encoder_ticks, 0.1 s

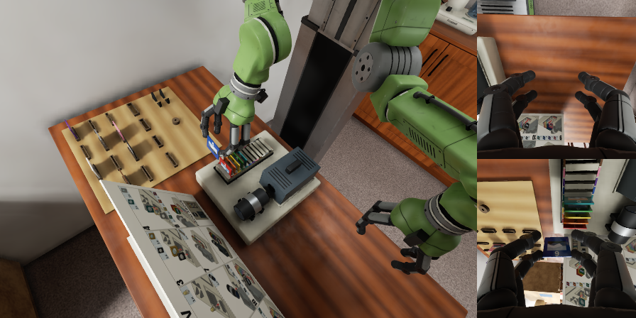R joints -49 -26 56 71 20 -112 -7, 387 45 161, 31 -8 -95, 0 100 -8, 46, tips 19 -31 146, 18 31 146, -18 32 147, -18 -32 146. L joints 54 -22 33 97 53 -139 -91, 258 444 150, 0 0 -100, 0 100 0, 67, tips 18 41 146, 18 -41 146, -18 -41 146, -18 41 146. Torso joints 811. Base. Camera 600 329 623, -39 -39 -83, -78 62 8
1493,1750,2683,2858,2277,773,1964,46,19,-31,146,18,31,146,-18,32,147,-18,-32,146,2663,1795,2423,3154,2650,471,1011,67,18,41,146,18,-41,146,-18,-41,146,-18,41,146,811,0,0,2048

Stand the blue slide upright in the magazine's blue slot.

1395,1715,2720,2855,2298,712,2085,46,19,-31,146,18,31,147,-18,29,146,-18,-29,146,2664,1794,2423,3155,2650,471,1011,67,18,42,146,18,-42,146,-18,-42,146,-18,42,146,811,0,0,2048
